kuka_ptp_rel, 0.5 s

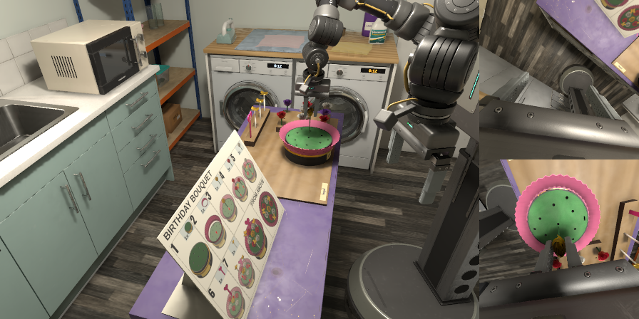R joints 116 20 -120 109 -68 19 -73, 489 -187 183, -4 -9 -99, 93 -37 0, 23. L joints -33 139 39 101 -75 37 136, 486 406 348, 0 0 -100, 0 -100 0, 110. Torso joints 803. Camera 831 872 739, -7 -82 -57, -99 11 -4

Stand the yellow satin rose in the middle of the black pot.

R: PTP_REL {A1 -2.08, A2 -0.45, A3 -0.48, A4 -0.20, A5 0.73, A6 -2.08, A7 0.45}
R: GRIP(19.1)
L: PTP_REL {A1 0.01, A2 -0.08, A3 -0.07, A4 -0.05, A5 0.00, A6 -0.02, A7 -0.12}
